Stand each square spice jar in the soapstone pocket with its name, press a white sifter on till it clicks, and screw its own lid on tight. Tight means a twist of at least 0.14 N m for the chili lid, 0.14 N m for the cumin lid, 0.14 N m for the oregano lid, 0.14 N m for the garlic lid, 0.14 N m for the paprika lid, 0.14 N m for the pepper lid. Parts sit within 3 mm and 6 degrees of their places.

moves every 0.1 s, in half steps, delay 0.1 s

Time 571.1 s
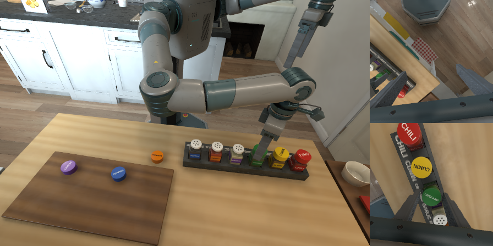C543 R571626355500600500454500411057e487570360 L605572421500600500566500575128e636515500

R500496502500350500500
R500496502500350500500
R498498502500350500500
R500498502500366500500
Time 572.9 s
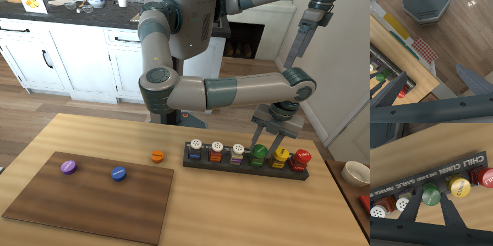C543 R571626355500600500583500445046e486567359 L605572421500600500566500575128e636515500

R500498502500592500500
R500498504500620500500
R500498504500640500500
R500498504498648500500
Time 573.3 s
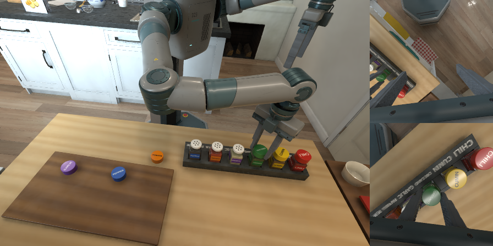C543 R571626355500600500554501416046e486568359 L605572421500600500566500575128e636515500

R500498504500650500500
R500498504500652500500e502508502
R500498502500652500500
R500498502500652500500
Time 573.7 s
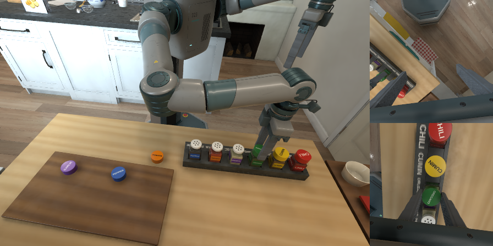C543 R571626355500600500475500403046e487570360 L605572421500600500566500575128e636515500

R500498502500652500500
R500500502500652500500
R500500504498652500500
R500500504498654500500
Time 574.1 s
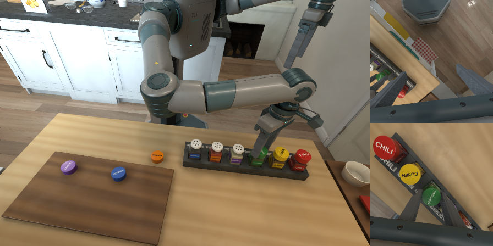C543 R571626355500600501411500454046e487571360 L605572421500600500566500575128e636515500

R500500504498654500500
R500500502500652500500
R500500502500640500500
R500500502500624500500
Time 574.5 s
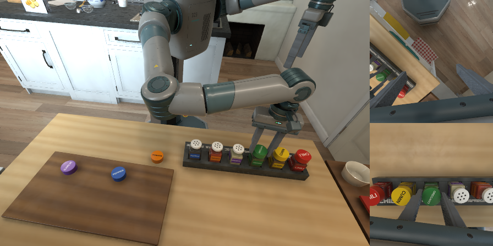C543 R571627355500600500407500536046e487574360 L605572421500600500566500575128e636515500

R500500502500600500500
R500500502500576500500
R500498502500550500500
hold
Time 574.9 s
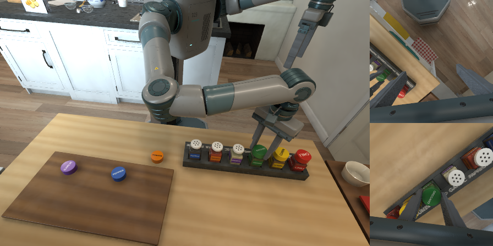C543 R571627355500600500443500582046e488576361 L605572421500600500566500575128e636515500

hold
hold
hold
hold
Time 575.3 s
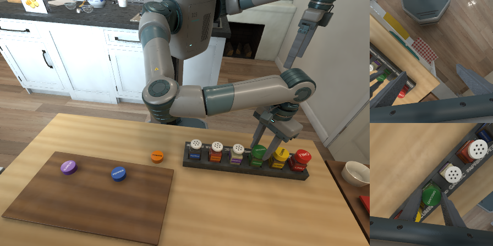C543 R570627355499600500453500588046e488576361 L605572421500600500566500575128e636515500

R500498504500502498514
hold
hold
hold
hold
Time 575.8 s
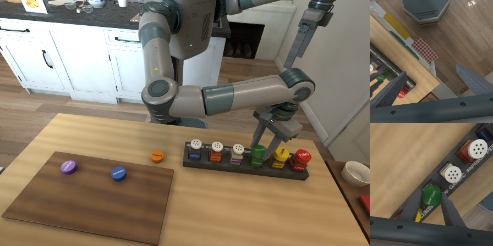C543 R570627355500600500453500588046e487576361 L605572421500600500566500575128e636515500

hold
R500498502
hold
R498486502500496500500
R498464502500488500500e508476496
R486434500498474500500e494440488
